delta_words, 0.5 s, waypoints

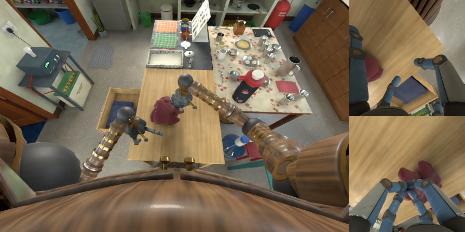R 43 800 470, -5 100 7, -100 -6 4, 5, tips 0 -10 175, 12 -2 176, 1 15 174, -11 -1 175. L -227 821 266, 0 100 0, -5 0 -100, 60, tips 0 40 179, 144 0 160, 0 -40 179, -145 0 159. Base. Camera 1077, 0 90 44, 100 0 0

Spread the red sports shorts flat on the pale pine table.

R up 70 away 5 tipaway 6 tipleft 6 close 5t500512492i477502485m499480488r522501485 L right 0 tipaway 0i503500497m500500500r498500499 B500500500
